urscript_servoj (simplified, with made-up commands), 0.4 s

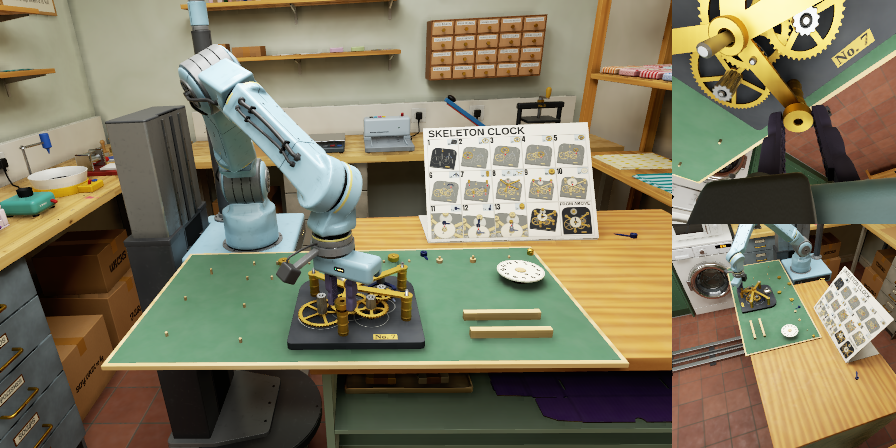R joints 86 43 38 90 -48 67 -117, 320 -493 93, 0 0 -100, 86 -51 0, 24. Torso joints 522. Base. Camera 364 -1122 482, -6 92 -38, 100 4 -5
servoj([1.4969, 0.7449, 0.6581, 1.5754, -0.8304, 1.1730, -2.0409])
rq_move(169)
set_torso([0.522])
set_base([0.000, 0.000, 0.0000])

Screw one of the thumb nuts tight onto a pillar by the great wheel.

servoj([1.3779, 0.6983, 0.4898, 1.5855, -0.6860, 1.1243, -1.2462])
rq_move(198)
